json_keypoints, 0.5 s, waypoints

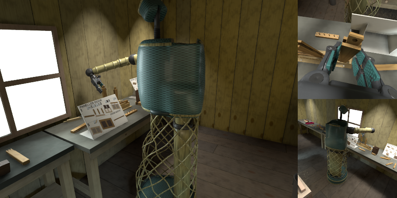R 693 -408 286, -62 20 -76, 46 87 -14, 40. Base. Camera -145 1304 738, 19 -94 -29, -98 -19 -4
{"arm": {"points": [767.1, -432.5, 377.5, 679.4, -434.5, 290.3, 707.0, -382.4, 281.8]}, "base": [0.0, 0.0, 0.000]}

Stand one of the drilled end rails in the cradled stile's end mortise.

{"arm": {"points": [766.6, -443.2, 367.8, 679.1, -433.6, 282.6, 698.4, -387.9, 282.4]}}
